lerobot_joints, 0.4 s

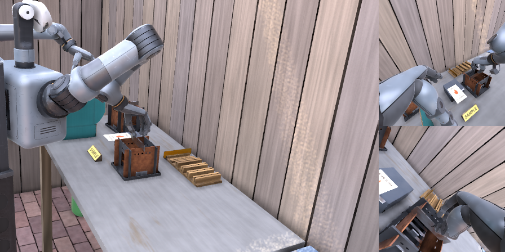R joints 134 69 -126 139 -115 73 -73, 423 -180 166, 8 -22 -97, 96 -26 14, 16, tips 17 30 124, 25 63 125, 6 63 125, -14 63 121. L joints -31 106 56 132 133 -53 21, 418 164 331, -21 -41 -89, -86 51 -4, 96, tips 17 13 122, 29 -106 123, 6 -107 125, -18 -107 121. Torso joints 659. Camera -645 -1295 751, 74 59 -33, 65 -75 10
{"right_j1.pos": 133.7, "right_j2.pos": 68.9, "right_j3.pos": -126.3, "right_j4.pos": 138.6, "right_j5.pos": -115.0, "right_j6.pos": 73.3, "right_j7.pos": -72.7, "right_grip.pos": 17, "right_thumb_x.pos": 16.7, "right_thumb_y.pos": 30.3, "right_thumb_z.pos": 123.7, "right_index_x.pos": 24.9, "right_index_y.pos": 62.6, "right_index_z.pos": 124.9, "right_middle_x.pos": 5.6, "right_middle_y.pos": 62.7, "right_middle_z.pos": 124.6, "right_ring_x.pos": -14.0, "right_ring_y.pos": 62.5, "right_ring_z.pos": 121.0, "left_j1.pos": -30.6, "left_j2.pos": 105.8, "left_j3.pos": 56.3, "left_j4.pos": 131.6, "left_j5.pos": 133.0, "left_j6.pos": -52.6, "left_j7.pos": 20.7, "left_grip.pos": 100, "left_thumb_x.pos": 16.9, "left_thumb_y.pos": 12.6, "left_thumb_z.pos": 122.0, "left_index_x.pos": 29.1, "left_index_y.pos": -106.0, "left_index_z.pos": 123.5, "left_middle_x.pos": 5.6, "left_middle_y.pos": -106.9, "left_middle_z.pos": 124.6, "left_ring_x.pos": -18.0, "left_ring_y.pos": -107.0, "left_ring_z.pos": 121.0, "t1.pos": 659.1}

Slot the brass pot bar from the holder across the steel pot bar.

{"right_j1.pos": 131.4, "right_j2.pos": 62.4, "right_j3.pos": -124.1, "right_j4.pos": 128.7, "right_j5.pos": -108.9, "right_j6.pos": 79.2, "right_j7.pos": -62.4, "right_grip.pos": 17, "right_thumb_x.pos": 16.8, "right_thumb_y.pos": 29.8, "right_thumb_z.pos": 124.0, "right_index_x.pos": 24.8, "right_index_y.pos": 62.6, "right_index_z.pos": 124.9, "right_middle_x.pos": 5.6, "right_middle_y.pos": 62.1, "right_middle_z.pos": 124.5, "right_ring_x.pos": -14.1, "right_ring_y.pos": 62.7, "right_ring_z.pos": 121.1, "left_j1.pos": -30.6, "left_j2.pos": 105.6, "left_j3.pos": 56.4, "left_j4.pos": 131.8, "left_j5.pos": 132.8, "left_j6.pos": -52.6, "left_j7.pos": 20.8, "left_grip.pos": 100, "left_thumb_x.pos": 16.8, "left_thumb_y.pos": 12.6, "left_thumb_z.pos": 122.0, "left_index_x.pos": 29.1, "left_index_y.pos": -105.9, "left_index_z.pos": 123.5, "left_middle_x.pos": 5.6, "left_middle_y.pos": -106.9, "left_middle_z.pos": 124.6, "left_ring_x.pos": -18.0, "left_ring_y.pos": -107.0, "left_ring_z.pos": 121.0, "t1.pos": 659.2}
